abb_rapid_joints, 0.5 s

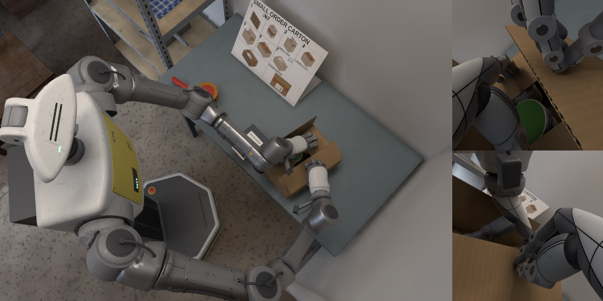R joints 52 38 -84 60 -4 36 62, 693 -75 172, 13 48 -87, 24 83 50, 0, tips 18 44 133, 26 54 135, 6 54 135, -11 55 131. L joints 40 9 -59 70 2 -76 82, 682 9 100, 0 1 -100, -96 -27 0, 104, tips 6 39 114, 25 -138 116, 7 -141 115, -11 -140 112. Torso joints 903. Base. Camera 389 -329 1374, 1 32 -95, 96 -25 -7
T_ROB_R: MoveAbsJ [52.0,38.5,-83.8,60.0,-4.0,35.6,62.1], vmax, fine, tool0;
T_ROB_R: g_MoveTo 0.0;
T_ROB_R: Set_thumb [17.5,43.8,133.3];
T_ROB_R: Set_index [25.7,54.2,135.1];
T_ROB_R: Set_middle [6.1,53.9,134.5];
T_ROB_R: Set_ring [-11.3,55.2,131.5];
T_ROB_L: MoveAbsJ [40.3,9.0,-59.3,70.2,1.9,-75.8,81.8], vmax, fine, tool0;
T_ROB_L: g_MoveTo 103.7;
T_ROB_L: Set_thumb [5.7,39.5,114.3];
T_ROB_L: Set_index [25.0,-137.8,115.7];
T_ROB_L: Set_middle [6.5,-140.7,115.3];
T_ROB_L: Set_ring [-11.5,-139.5,112.3];
Set_torso [902.9];
Set_base [0.0,0.0,0.0];

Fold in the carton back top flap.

T_ROB_R: MoveAbsJ [44.6,35.5,-80.3,53.7,-1.5,51.7,50.1], vmax, fine, tool0;
T_ROB_R: Set_thumb [19.3,53.4,129.5];
T_ROB_R: Set_index [24.1,49.1,132.9];
T_ROB_R: Set_middle [6.2,51.1,133.6];
T_ROB_L: MoveAbsJ [40.2,8.8,-59.2,69.6,2.7,-75.4,81.5], vmax, fine, tool0;
T_ROB_L: Set_thumb [4.7,29.2,121.1];
T_ROB_L: Set_index [25.1,-133.7,118.7];
T_ROB_L: Set_middle [6.7,-136.1,116.8];
T_ROB_L: Set_ring [-11.4,-138.8,112.0];
Set_base [-0.2,-0.1,0.0];
